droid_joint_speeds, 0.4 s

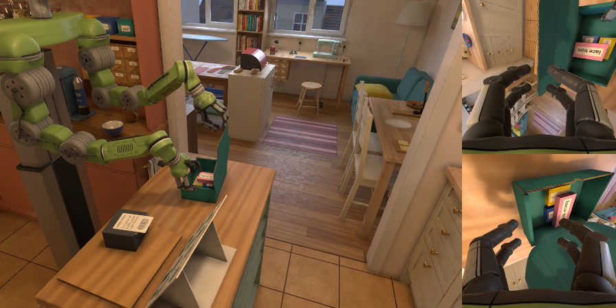R joints -2 -14 72 48 57 -102 -49, 586 -75 112, 31 44 -84, 1 88 47, 66, tips 18 -41 147, 18 41 147, -18 41 147, -18 -41 146. L joints -17 7 77 43 28 -113 49, 667 64 299, 57 -1 -82, -82 2 -57, 26, tips 19 21 147, 18 -21 147, -18 -21 147, -18 21 147. Torso joints 814. Base. Camera 883 -1008 808, -13 85 -51, 98 17 3

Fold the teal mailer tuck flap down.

[0.00, 0.01, -0.01, -0.01, 0.00, 0.00, 0.00, 0.48, 0.000, 0.000, 0.000, 0.000, 0.000, 0.000, 0.000, 0.000, 0.000, 0.000, 0.000, 0.000, 0.00, 0.01, -0.01, -0.01, 0.00, 0.00, 0.00, 0.79, 0.000, 0.000, 0.000, 0.000, 0.000, 0.000, 0.000, 0.000, 0.000, 0.000, 0.000, 0.000, 0.000, 0.000, 0.000, 0.000]
